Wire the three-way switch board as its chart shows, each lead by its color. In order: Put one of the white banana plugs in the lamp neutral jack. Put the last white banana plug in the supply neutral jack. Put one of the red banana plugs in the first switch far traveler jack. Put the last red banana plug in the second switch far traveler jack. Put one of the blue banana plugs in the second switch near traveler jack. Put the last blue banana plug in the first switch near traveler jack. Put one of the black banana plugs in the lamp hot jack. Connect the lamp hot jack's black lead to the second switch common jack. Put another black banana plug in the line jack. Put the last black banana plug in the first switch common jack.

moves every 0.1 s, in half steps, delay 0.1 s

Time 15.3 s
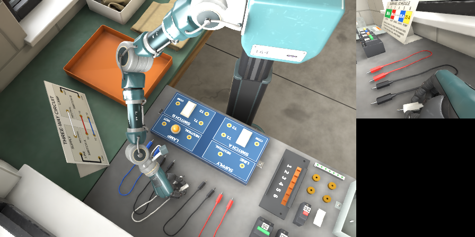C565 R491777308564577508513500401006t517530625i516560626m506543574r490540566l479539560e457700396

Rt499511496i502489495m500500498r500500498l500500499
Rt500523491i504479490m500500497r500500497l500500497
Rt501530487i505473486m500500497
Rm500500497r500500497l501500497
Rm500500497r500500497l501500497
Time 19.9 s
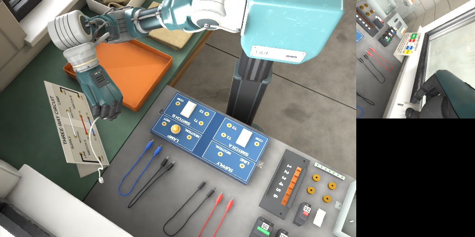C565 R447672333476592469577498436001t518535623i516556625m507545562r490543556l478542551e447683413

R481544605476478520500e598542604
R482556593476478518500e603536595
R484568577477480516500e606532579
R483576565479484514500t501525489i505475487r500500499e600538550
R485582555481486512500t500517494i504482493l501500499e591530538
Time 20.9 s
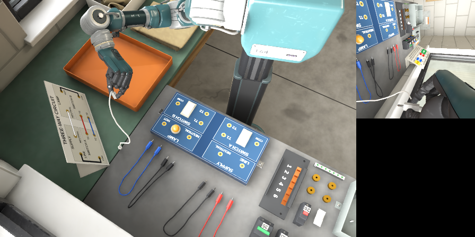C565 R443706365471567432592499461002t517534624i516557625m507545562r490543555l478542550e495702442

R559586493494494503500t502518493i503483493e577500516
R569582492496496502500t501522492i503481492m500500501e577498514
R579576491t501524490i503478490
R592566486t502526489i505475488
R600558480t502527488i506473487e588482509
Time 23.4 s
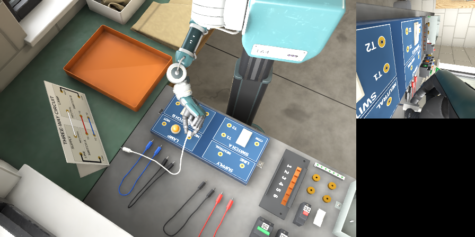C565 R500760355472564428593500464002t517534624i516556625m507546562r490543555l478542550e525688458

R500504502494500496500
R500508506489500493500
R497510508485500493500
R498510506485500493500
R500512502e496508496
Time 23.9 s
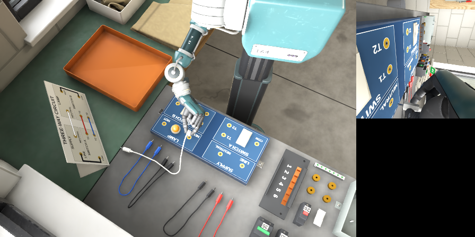C565 R500761356475559423593493464002t517534624i516556625m507546562r490543555l478542550e526689457

R502514498e486504499
R500510496e486500501
Re494500500
hold
hold
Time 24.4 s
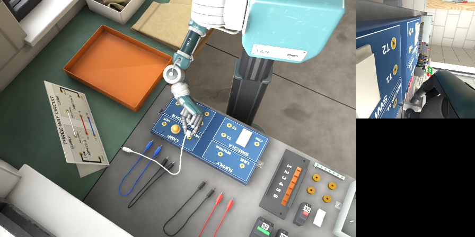C565 R500763356476558422593491464002t517534624i516556625m507546562r490543555l478542550e525690456

R502500498
hold
R502502496
Rt501512496m500499501
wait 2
R500502498e492498503
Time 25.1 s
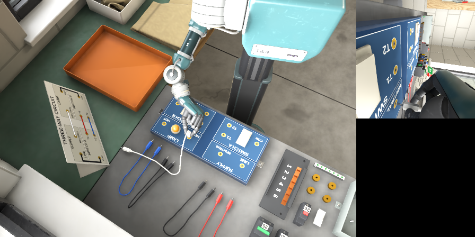C565 R500764356476558422593491464002t518534624i516556625m507545563r490543555l478542550e525691456

R500504500e484496505
R500506500e479496506
R502508498e482498504
R502510498e482500502
R502510498e482498502
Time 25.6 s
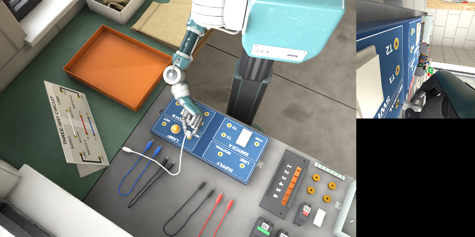C565 R500765357476558422593491464002t518534624i516556625m507545563r490543555l478542550e521690457

R500510498e480500500
R498514500500500500500t501515495i502486495l500500501e480500500
R496516500t502518494i503483493e480502498
R498516500t504520492i503480491e482502499
R498516498t505522491i504476489e482502499
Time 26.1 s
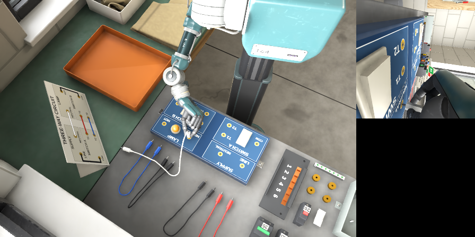C565 R499767357476557422593491464001t515535623i516557625m507545563r490543555l478542551e517690457

R498516500t506524490i501472486e482502499
R494518501t507525489i497471484e482502499
R494516500t510525489i502471485e484504497
R496514498i504473486e488504497
Rt512525489
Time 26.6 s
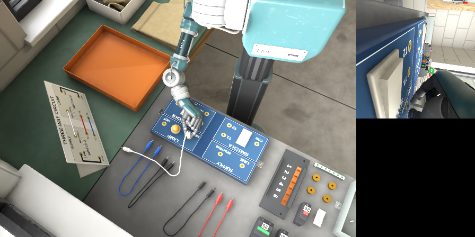C565 R499769357476557421593490465000t512536623i516557625m507545563r490543555l478542551e513690457

hold
hold
R498504498
R500500498
R500498498t512525488
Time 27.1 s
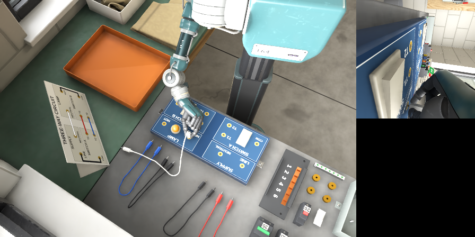C565 R499770357476557421593490465000t513536623i517557625m507545563r490543555l478542551e512690457

R500496498t509520492i503479490
Rt502507498i500492498
Rt498499500i499500500
Rt498498500i498501500
R502500498t499498500i500501499
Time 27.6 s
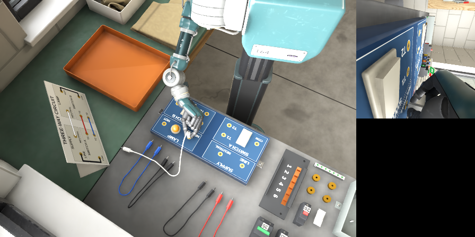C565 R499769357476558422593491464001t514536623i517559626m507545563r490543555l478542551e512689458

Rt500498500i500501499
Rt500497500i500503499
hold
Rt500497500i500503500m500500501r500499501l500500501
R504498504t500495501i499505501m500499505r500498504l501498503
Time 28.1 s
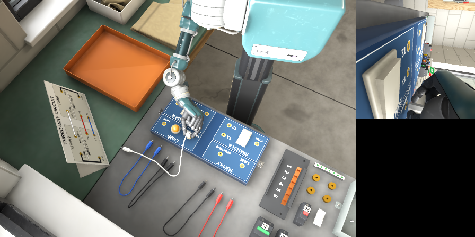C565 R499769357476557422593491464007t514532623i516563625m507545563r490543555l478542551e512689458

R505496512t501495501m500498507r500497505l501497504
R508490525t501496501m500498507r500499506l500499503
R511482533m500500505r500499504l500500502
R513466535m499501504l500500502
R513456531t501499500m500500502r500500502
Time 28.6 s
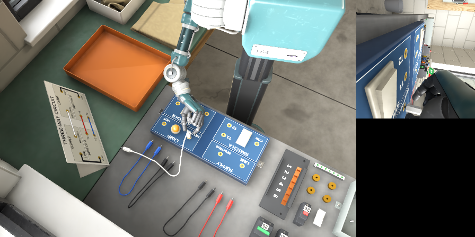C565 R501767362476557422593491464014t514526624i515568626m507543571r490541562l478540555e514685460

R508452521m500500502r500500502l500500502e524460522
R505458510r500500502e553482508
R504476502r500500502l501500502e550498498
R504492500
hold
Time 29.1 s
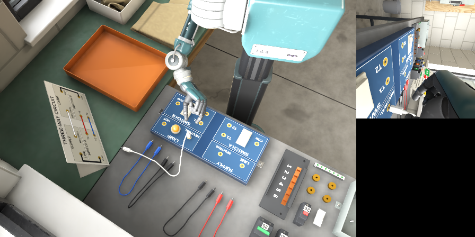C565 R503757367476557422593491464015t515525624i515568626m507543574r490540565l478540558e523678464

Rl500500501
hold
R501508492504500502500t500501500
R501522482508500505500
R498526470511500507500
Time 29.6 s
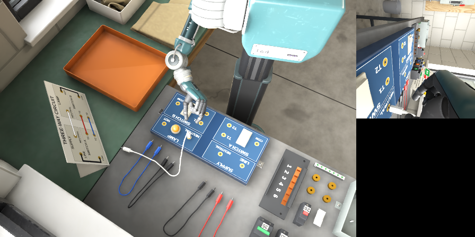C565 R502757367476558422593491464015t515525624i515568626m507543574r490540566l478539559e523678464

R495518459515500507500
R494506457513500507500t500501500i500498499e438510495
R493500463t500507499i500491498r500500499e444508493
R496498476t500501500i500497500r500500501e466506495
R499498488t500504499i500496499r499500500e488504497
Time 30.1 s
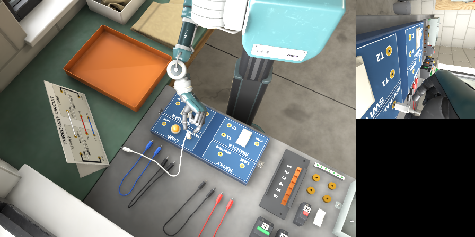C565 R501761359472564428593500464011t515528624i515565625m507543574r490540566l478539559e512682462

Rt501515496i502487496m500501498r500500498l501500498e498502498
Rt500501500i500498500m500501500r499500500l501500500
Rt501509497i502491497m500500499r500500499l500500499
R500500496t499494503i499506503m500500502r500500501l500500501
R497502492502500500500t499498502i499502502
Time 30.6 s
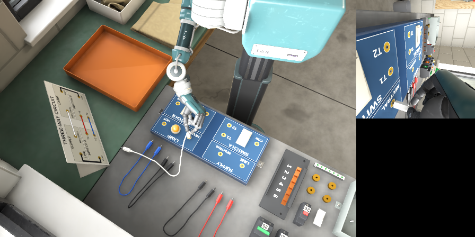C565 R500761358472564428593500464000t516536622i516556623m507544573r490540565l479539559e511682462

R495502490t499498502i499503502
R495502492t500504501i500497501
Rt500505500i500496500
R502502498t500505500i501495500
R502502498i500498499
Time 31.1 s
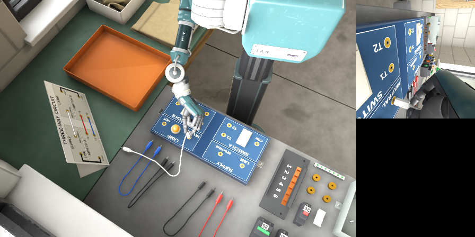C565 R499762357472564428593500464000t515537625i516557626m507544574r490540566l479539559e509683461

R500506498t501513496i502487495m500500498r500500499l500500499
R498508500t503524490i505475489m500500497r500500497l500500497
R498510500t505532484i507468483m500500497
R498512500t505531485m500500497r500500497l501501497
R498516500m500500497r500500497l501501498
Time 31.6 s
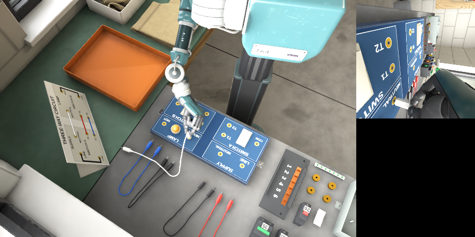C565 R499762357473564428593500464000t514540624i516555626m507544572r490540563l478540557e509683461

R496518502m500500497l501501498
R494520501m500500497r500500497l500500498
R494520501
R494520500m500500497r500501497l500500498
R494520501
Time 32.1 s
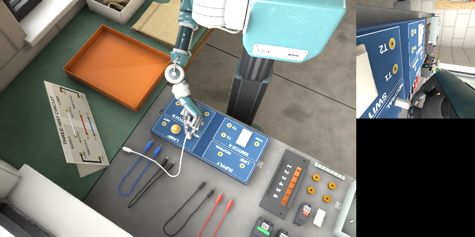C565 R499763357473564428593499464000t513540624i516555626m507544568r490540559l479540554e510685460

Rm500500497r500501498l500501498
hold
hold
Rm500501498r500501499
hold
R496510500
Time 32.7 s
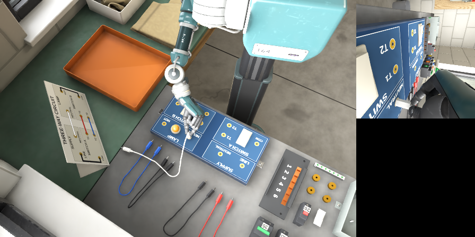C565 R499764357473563427593498464000t513540624i516556626m507545563r490541556l478541551e510685460

R500500498r499502499
R502498496
R500496496t505529485
Rt504522490i505476489m500500502r500499502l500500501
Rt502505497i501494496m500497504r500500504l500499503
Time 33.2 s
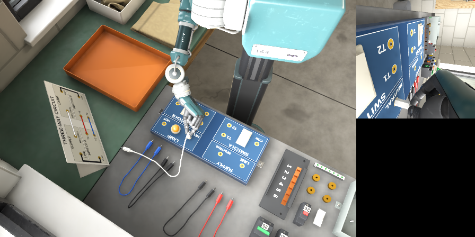C565 R499763357473564428593500464000t514540624i516555626m507545563r490543556l478541551e509684461

Rt501491500i499507499m499499509r500498507l500499505
Rt501489500i499510500m500499505l501499504
Rt500488501i499510501m500500503
Rt500494501i499506501m500500502r500500502l500500502
Ri500501500r500500502l500500502
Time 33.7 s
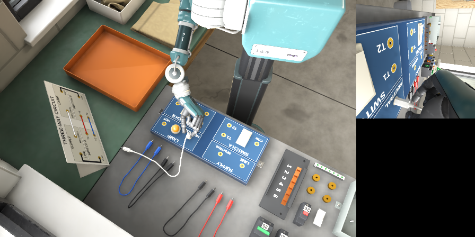C565 R499763357472564428593500464011t515529624i515565625m507543570r490541563l478540556e509684461

R504500498t500499500i500501500m500500502r500500502
R506500504t500498500i500503500m500500502
R507498511m500500502r500499501l501500501
R510490523r500499501
R513482531l501499501
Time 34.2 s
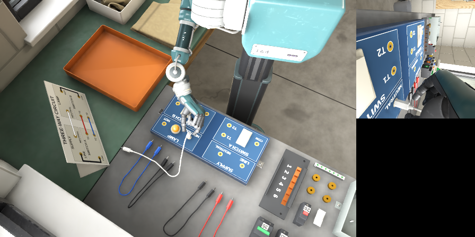C565 R500762359472564428593500464015t515526625i515568626m507543574r490541565l478540559e510683462

R513468533e561472517
R512456529e616488504
R510454523e629498489
R509460515e600500484
R504476504e551500488
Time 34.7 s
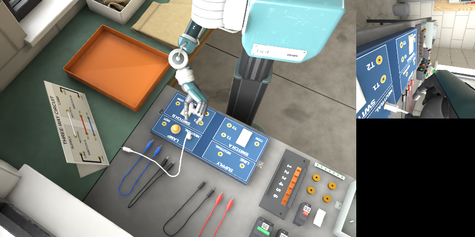C565 R503753366472564428593500464015t515526625i515568626m507543574r490540566l479539559e530678464

R500492500
hold
hold
hold
Rt500499500i500501500
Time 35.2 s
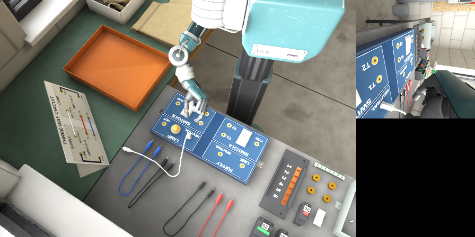C565 R503751367473564428593500464015t515526625i515568626m507543574r490540566l479539559e536678462

Rt500492501i499510501
Rt500479501i499523501
Rt500469500i500531499
Rt500470497i501527497
hold
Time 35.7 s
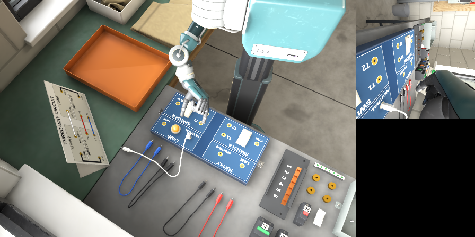C565 R503751367473564428593500464054t515501626i514596626m506543574r490540566l479539559e536678462

hold
hold
hold
R498478496502498500500t500510501i500496501e510500497
R492456495504492500500t500515502i500490502e506500499
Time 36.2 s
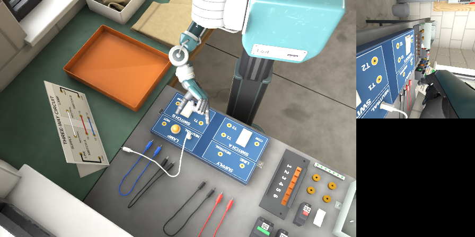C565 R503751367473564428593500464071t515488623i515606624m506543574r490540566l479539559e536678462

R483440491512480497500t500516498i500489501e451500512
R473440486523468494500t500513491i500487497
R459446481531458495500t501512484i500489491
R452456476535452495500t501509486i500488485
R450466472536450499500t501510490i501489485
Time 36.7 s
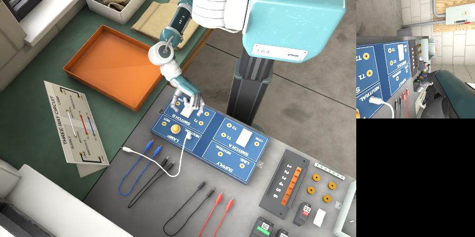C565 R497737364492576436599501488037t516512613i516585620m506543574r490540566l479539559e517679464

R450476472536450501500t501512496i501489491
R450486472536448505500i501489497
R448494470535448509500t500503500i500495500
R446502469535448513500i501496500
R446508469535448515500t500499500
